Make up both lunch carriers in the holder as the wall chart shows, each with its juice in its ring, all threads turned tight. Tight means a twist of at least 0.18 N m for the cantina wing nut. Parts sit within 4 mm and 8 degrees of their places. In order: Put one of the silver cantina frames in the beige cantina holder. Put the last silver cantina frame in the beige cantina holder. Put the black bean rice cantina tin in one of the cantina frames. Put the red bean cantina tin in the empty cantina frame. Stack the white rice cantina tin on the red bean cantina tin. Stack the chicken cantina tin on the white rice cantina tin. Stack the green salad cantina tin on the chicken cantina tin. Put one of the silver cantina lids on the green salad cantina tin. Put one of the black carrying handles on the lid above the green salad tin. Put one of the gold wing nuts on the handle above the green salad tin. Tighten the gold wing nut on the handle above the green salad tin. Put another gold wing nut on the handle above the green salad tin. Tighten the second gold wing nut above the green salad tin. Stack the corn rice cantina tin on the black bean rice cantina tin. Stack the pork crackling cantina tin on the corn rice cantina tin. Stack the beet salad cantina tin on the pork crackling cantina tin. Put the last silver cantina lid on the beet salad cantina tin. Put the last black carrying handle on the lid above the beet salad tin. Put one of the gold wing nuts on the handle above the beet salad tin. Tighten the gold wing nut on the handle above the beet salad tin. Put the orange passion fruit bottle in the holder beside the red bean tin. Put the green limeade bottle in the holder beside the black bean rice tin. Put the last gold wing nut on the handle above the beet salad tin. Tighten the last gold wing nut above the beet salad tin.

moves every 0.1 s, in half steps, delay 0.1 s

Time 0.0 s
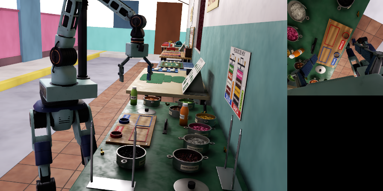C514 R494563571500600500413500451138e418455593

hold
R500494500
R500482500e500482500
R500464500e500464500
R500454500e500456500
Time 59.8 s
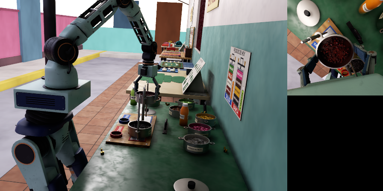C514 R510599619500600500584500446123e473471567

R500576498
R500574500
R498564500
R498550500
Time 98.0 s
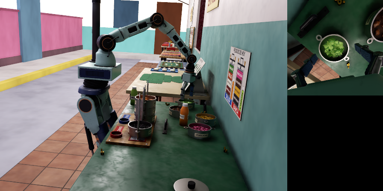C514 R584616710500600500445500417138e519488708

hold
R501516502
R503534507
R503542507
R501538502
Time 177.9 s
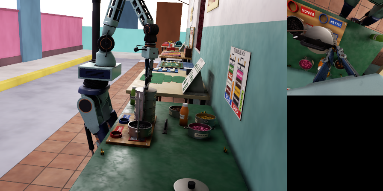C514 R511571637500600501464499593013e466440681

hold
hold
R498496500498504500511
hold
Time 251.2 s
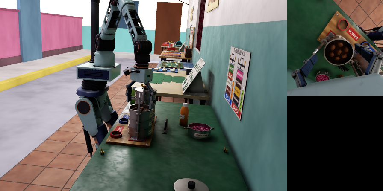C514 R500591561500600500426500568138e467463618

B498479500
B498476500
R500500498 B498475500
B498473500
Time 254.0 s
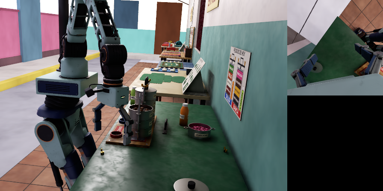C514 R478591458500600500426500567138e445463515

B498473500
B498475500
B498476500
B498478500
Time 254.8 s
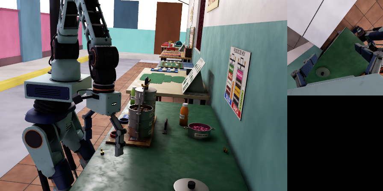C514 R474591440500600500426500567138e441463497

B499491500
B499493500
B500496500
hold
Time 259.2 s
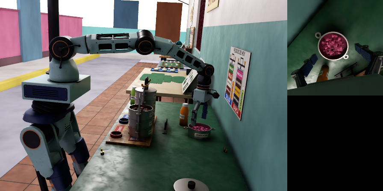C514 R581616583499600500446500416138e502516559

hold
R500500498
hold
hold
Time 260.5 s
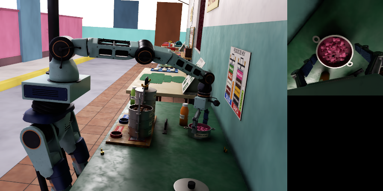C514 R583626583500600500445500417138e503528562

hold
hold
R500500500500500500460
R500500500500500500460
R500500500500500500460
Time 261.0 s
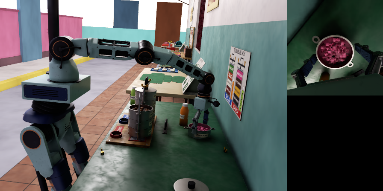C514 R583627583500600500445500417133e503528562

R500500500500500500460
R499502498500500500490
R499502498500500500490
R500502500500500500490
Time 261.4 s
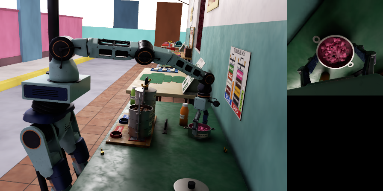C514 R583626583500600500445500417121e503527562

R500502500
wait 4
R500478500
R498452500500498500500
R490424498500492500500
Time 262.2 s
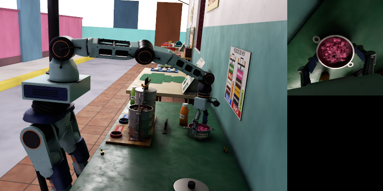C514 R583624583500600500445500416121e503523561

R472416495500486500500e492402465
R453420491500476500500
R435428489500468500500
R429436487501466502500
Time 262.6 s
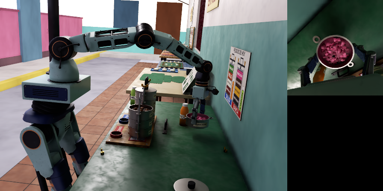C514 R575608581501600500457500409121e499498552

R429438487501464502500
R429438487500464502500
R429436487500464502500
R431436488500464502500
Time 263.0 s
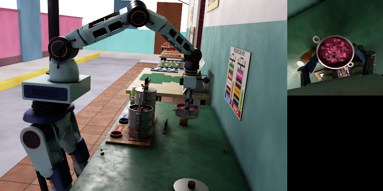C514 R560595578501600500483500401121e489479545

R431438488499464504500
R431438488500464502500
R431438488501464502500e446444469
R431438488501464502500e444448468
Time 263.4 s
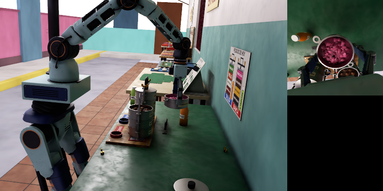C514 R542580575501600500514500401121e477464538

R431438488500464502500
R431438490500464502500
R431440490501464502500
R431450488501464502500
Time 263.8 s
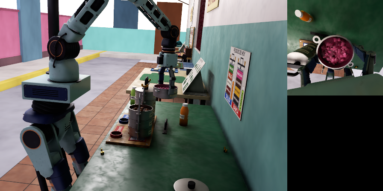C514 R529569573501600500537500407121e462452534

R431460488500464502500
R431472488500464502500
R433480488500466502500
R441488490500470502500
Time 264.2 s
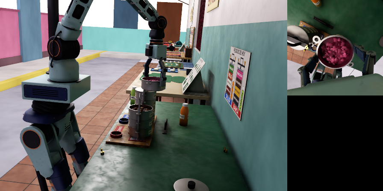C514 R513562570501600500561499421121e446444535

R452492493501476502500
R468494495502482500500
R482496496500490500500
R492498500
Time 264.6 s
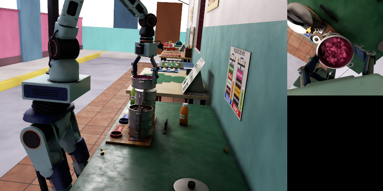C514 R504561568500600500573500432121e438441537

R498498501500498502500
Re502504490
hold
hold
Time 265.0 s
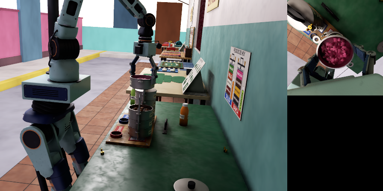C514 R503561568500600500574500433121e439442536

hold
hold
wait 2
R500508502
R499520504
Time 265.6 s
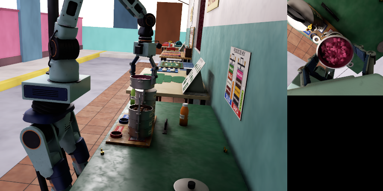C514 R503562568500600500574500433121e439442535

R500530502500502500500
R500536500
R500540500
R500542500
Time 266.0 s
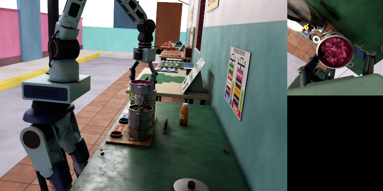C514 R503570568500600500574500433121e446445533

R500536500
R498528500
R500520500
R500516500
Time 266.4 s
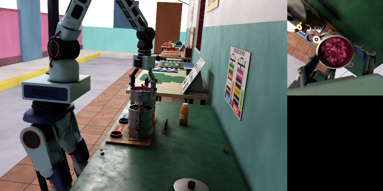C514 R503577568500600500574500433121e451447532

R500508500
hold
hold
hold
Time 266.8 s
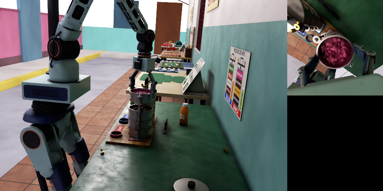C514 R503579568500600500574500433121e452448532

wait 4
R502500500
R502504500
R500510500
R498512500
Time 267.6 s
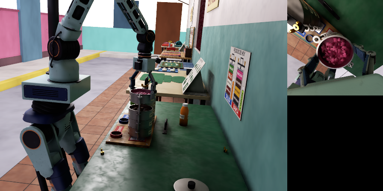C514 R504580568500600500574500433121e453448532

R500510500
R500504500
R500500500
hold
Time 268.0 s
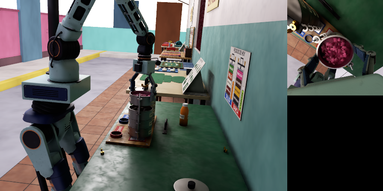C514 R504582568500600500574500433121e455449532

hold
R500512500
R498524500
R498526501
R500518502
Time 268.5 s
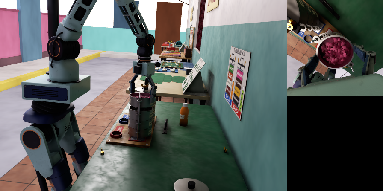C514 R504586568500600500574500433121e458451532

R500514500
R500510500
R500506500
hold
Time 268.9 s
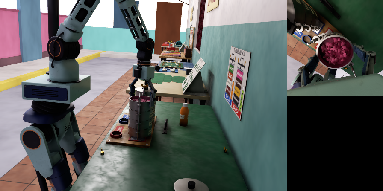C514 R504589568500600500574500432121e460452533

hold
R498502500502500500517
hold
hold
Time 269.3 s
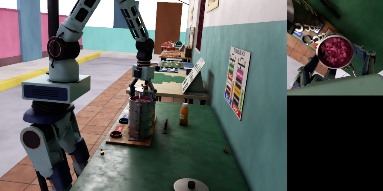C514 R503589568500600500574500433125e460452533

hold
hold
hold
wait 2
R502476500
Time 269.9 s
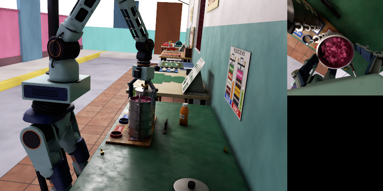C514 R503589568500600500574500433138e460452532

R502450500
R500430498e448472496
R504426493e447474498
R518446477500502500500e465486492
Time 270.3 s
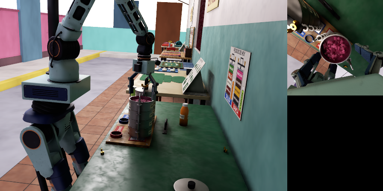C514 R504578568500600500574500433138e450447532

R532472460500502500460
R549498440500502502460
R559512424500504502460
R561520418500504500460
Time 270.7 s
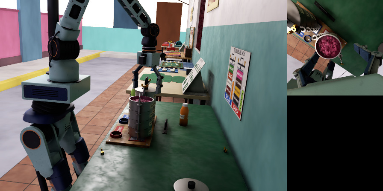C514 R512573558500600500573500431123e451449526

R559520415500504498460
R555524416500504498460
R553530414498504500460
R549538415498504500462
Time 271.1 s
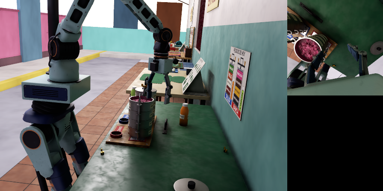C514 R526579537499600501570501429082e458457516

R547542417499504498500
R543544416499504498500e527548457
R539546415499504498500e525550457
R537546414499504498500e522550460
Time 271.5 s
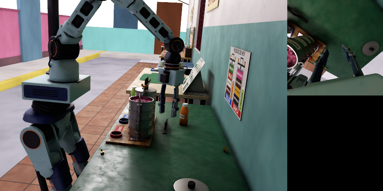C514 R535588518499600501568501427055e465468506

R535544414499504498500
R533544411499504498500
R531546411498504500500
R528546410498504500500
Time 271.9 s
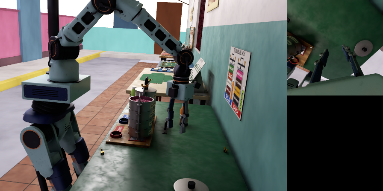C514 R541597501499600501566501425055e469481498

R526544409499504498500
R522544409499504498500
R520544406499504498500
R518544408499504498500e509570471
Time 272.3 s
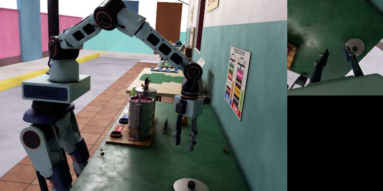C514 R547607481499600501564501423055e473495492

R515544409499504498500e508576473
R513538421498504500500
R510530432498504500500
R509520455
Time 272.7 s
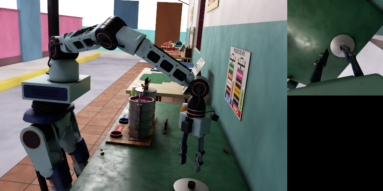C514 R549615463499600501562501421055e475511488

R504512474
R502506490
hold
hold
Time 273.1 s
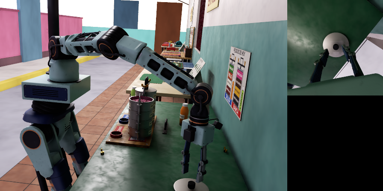C514 R550618458500600500561501421055e476514488

hold
hold
hold
hold
R500514498
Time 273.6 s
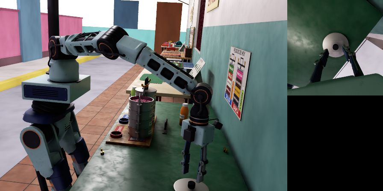C514 R550618458500600500561500421055e476514488

R501530496
R501536496
R500532498
R500522500
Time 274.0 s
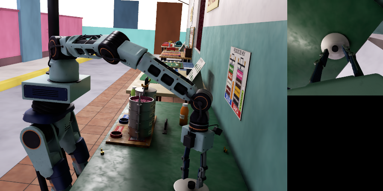C514 R550624457500600500561500421055e477519489

R500518500
hold
R500504500
R500500500500500500460
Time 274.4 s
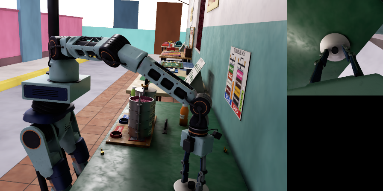C514 R550627457500600500561500421055e477521489

R500500500500500500460
R500500500500500500460
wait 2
R500500500500500500460
R500500500500500500462
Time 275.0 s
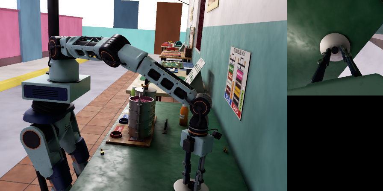C514 R550627457500600500561500421025e477521489

hold
hold
hold
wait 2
R500474500
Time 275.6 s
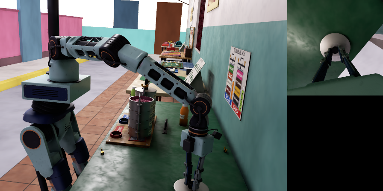C514 R550627457500600500561500421025e477521489

R499448504
R492428517
R483424535
R476428558
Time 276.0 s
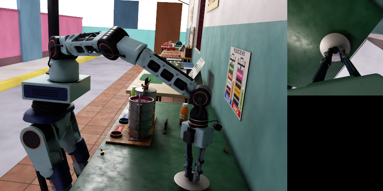C514 R549615459500600499561499421025e474507488

R467436577e464410504
R463442586e464412512
R463442586e468416521
R463442586
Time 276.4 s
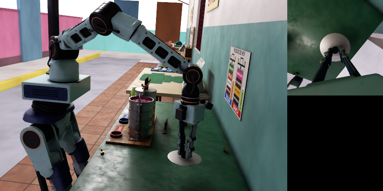C514 R542602476501600499561499421025e466486491

R463442586
R465442586
R465440586
R465440586
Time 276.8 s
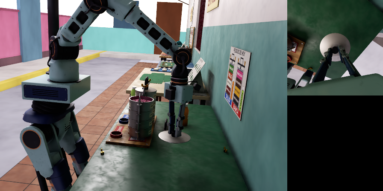C514 R534589494501600499561499421025e460470499

R465442586
R465442586
R466442584e466452541
R467442587e464454541
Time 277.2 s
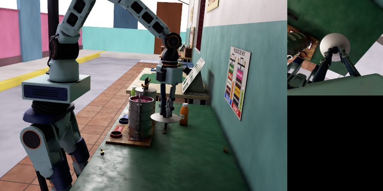C514 R526577513500600499561499421025e452457510

R465442586
R465446586
R464452590
R461466594
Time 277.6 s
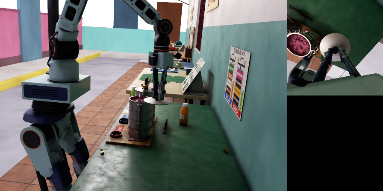C514 R518565531500600499561499421025e444447522

R460480597
R459490601
R460496599
R463498586
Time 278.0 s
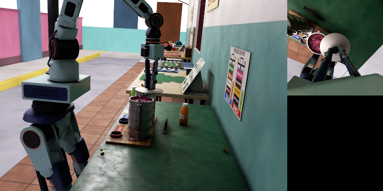C514 R509561553500600499561499421025e439442533

R471500571
R480500549e498498510
R489498528
R495498513
